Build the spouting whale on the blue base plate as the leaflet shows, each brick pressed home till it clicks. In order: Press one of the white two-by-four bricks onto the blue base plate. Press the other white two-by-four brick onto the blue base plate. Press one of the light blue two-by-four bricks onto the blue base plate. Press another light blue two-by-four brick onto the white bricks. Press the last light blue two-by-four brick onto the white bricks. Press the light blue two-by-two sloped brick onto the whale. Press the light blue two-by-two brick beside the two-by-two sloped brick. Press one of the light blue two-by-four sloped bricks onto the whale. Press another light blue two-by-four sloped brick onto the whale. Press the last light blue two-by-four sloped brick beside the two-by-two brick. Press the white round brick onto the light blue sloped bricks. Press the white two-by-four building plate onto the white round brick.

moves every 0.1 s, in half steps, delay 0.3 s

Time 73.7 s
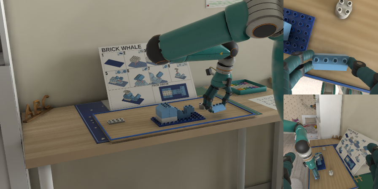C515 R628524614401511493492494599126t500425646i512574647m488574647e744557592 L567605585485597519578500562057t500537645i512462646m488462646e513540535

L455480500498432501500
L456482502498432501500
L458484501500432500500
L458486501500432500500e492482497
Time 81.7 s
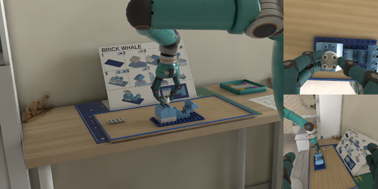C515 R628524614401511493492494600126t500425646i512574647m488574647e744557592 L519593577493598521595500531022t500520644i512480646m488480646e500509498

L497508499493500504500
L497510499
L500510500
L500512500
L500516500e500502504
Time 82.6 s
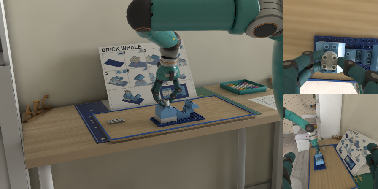C515 R628524614401511493492494599126t500425646i512574647m488574647e744557592 L519596576491598518595503531022t500519644i512480646m488480646e500511501

L499506498
L500500500500500500500
L500500500
hold
hold
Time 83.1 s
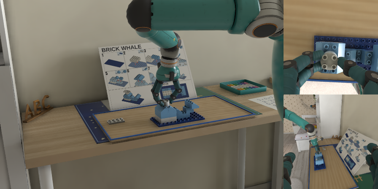C515 R628524614401511493492494600126t500425646i512574647m488574647e744557592 L519596576491598518595503530022t500519644i512480646m488480646e500510501

hold
Lt500481492i500514495m500515495
Lt500489498i500510498m500510498
Lt500510506i500487505m500487505
Lt500539506i500468506m500469506
Lt500551500i500456502m500452500
Lt500538496i500465497m500460496
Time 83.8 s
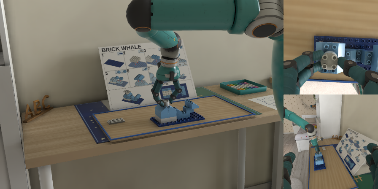C515 R628524614401511493492494599126t500425646i512574647m488574647e744557592 L519596576491598518595503530023t500520645i512480646m488480646e500510501

Lt500522494i500475494m500475494
Lt500507498
Lt500505498
hold
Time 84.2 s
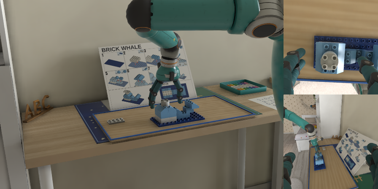C515 R628524614401511493492494600126t500425646i512574647m488574647e744557592 L519597576491598518595503530110t500566649i512440651m488437650e500510501

L498498501t500497499i500503500m500504500
L494492501500494500500t500488500i500512500m500512500
L483486502499484498500t500487500m500512500
L462490505496466497500t500490499i500510499m500511499
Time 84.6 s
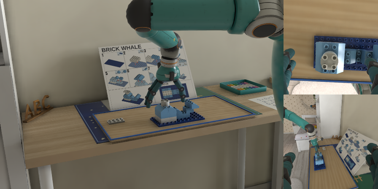C515 R628524614401511493492494599126t500425646i512574647m488574647e744557592 L519596576491598518595503530126t500574646i512427647m488426647e500510501

L445500507494448496500t500494500i500510500m500511500
L434510510493436495500t500495500i500511500m500511500
L428516511495430494500t500495500i500512500m500512500
L424520509495428494500t500494500i500511498m500511497
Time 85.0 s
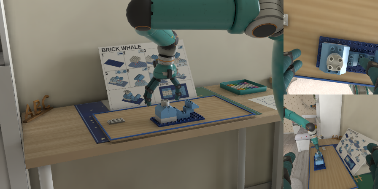C515 R628524614401511493492494599126t500425646i512574647m488574647e744557592 L515594577490598516590502543104t500561646i512440647m488440647e500510501

L426520508496428491500t500493500i500511493m500512492
L424522509497430490500t500492500i500512487m500513485
L424524509498430492500t500491497i500512486m500511487
L424526509498430492500t500491493i500504493m500503493
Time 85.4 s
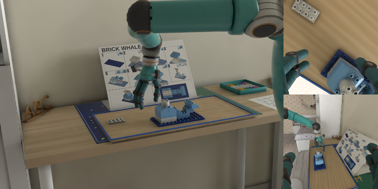C515 R628524614401511493492494600126t500425646i512574647m488574647e744557592 L500598579489599505558502581083t500554646i512454646m488455646e500513505

L427526510501430493500t500491490i500504496m500503497
L430528508501436493500t500487487m500502499
L441528507502446495500t500490495i500501499m500501499
L460526504503462496500t500494501i500506498m500506498
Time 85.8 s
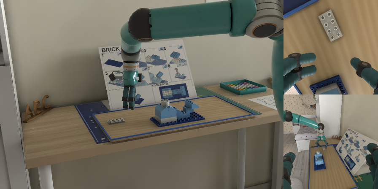C515 R628524614401511493492494600126t500425646i512574647m488574647e744557592 L483603580495600499509502600058t500543643i512468632m488469631e501519512

L477522503502480499500t500503501i500501500m500501500
L489512501500492500500t500501496
Lt500499495
L500500500t500500499i500501500m500501500
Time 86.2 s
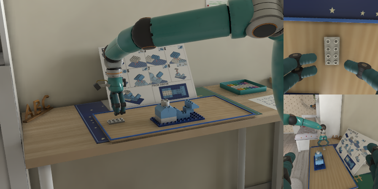C515 R628524614401511493492494600126t500425646i512574647m488574647e744557592 L471609581500600499469501595043t500531634i512471631m488471630e503526519

Lt500495499i500506498m500505498
L500502500t500497499i500501500m500501500
L500512500t500493497i500503499m500503500
L500524500t500501499i500497501m500497501
